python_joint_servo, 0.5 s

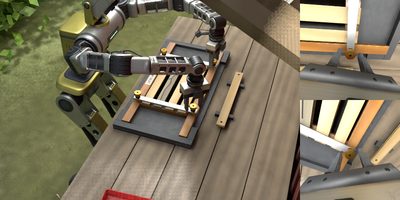R joints 116 24 -124 70 -59 78 86, 546 -177 928, 0 0 -100, 77 64 0, 50. L joints 96 27 -89 69 94 -96 -147, 547 162 928, 0 0 -100, 17 98 0, 50. Torso joints 321. Base. Camera 864 -1477 2130, -27 70 -66, 93 36 -1
right.servo_j([2.022, 0.422, -2.173, 1.223, -1.033, 1.363, 1.493])
right.gripper.move(0.050)
left.servo_j([1.680, 0.474, -1.545, 1.213, 1.633, -1.676, -2.572])
left.gripper.move(0.050)
torso.move(0.321)
base.move(0.000, 0.000, 0.000)

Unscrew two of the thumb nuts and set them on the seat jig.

right.servo_j([2.008, 0.429, -2.145, 1.222, -1.056, 1.378, 1.309])
right.gripper.move(0.019)
left.servo_j([1.676, 0.478, -1.538, 1.213, 1.627, -1.681, -2.337])
left.gripper.move(0.019)
